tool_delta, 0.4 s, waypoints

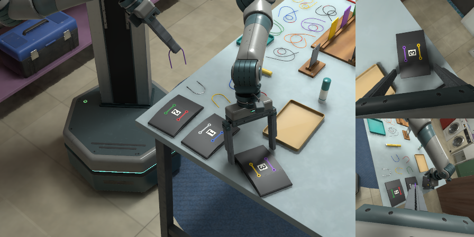R -17 894 1170, 63 76 -18, 35 -48 -80, 2. L 209 1140 985, 12 96 -27, -92 0 -40, 127. Camera 1159, -1 71 70, 100 1 0

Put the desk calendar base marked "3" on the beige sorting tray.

R500500500500500500498 L498500507500500500500
